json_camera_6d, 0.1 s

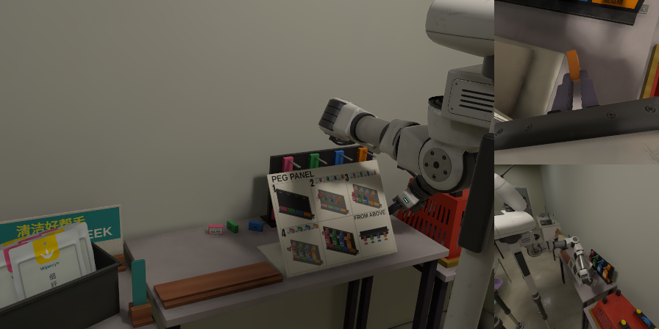R 412 145 1535, -55 57 61, 59 -25 77, 12. Base. Camera 702, 4 -94 -34
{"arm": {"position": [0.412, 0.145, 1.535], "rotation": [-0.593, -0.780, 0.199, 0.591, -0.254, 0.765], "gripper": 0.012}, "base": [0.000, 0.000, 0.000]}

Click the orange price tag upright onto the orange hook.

{"arm": {"position": [0.417, 0.089, 1.522], "rotation": [-0.682, -0.730, 0.049, 0.379, -0.295, 0.877], "gripper": 0.000}, "base": [0.000, 0.000, 0.000]}
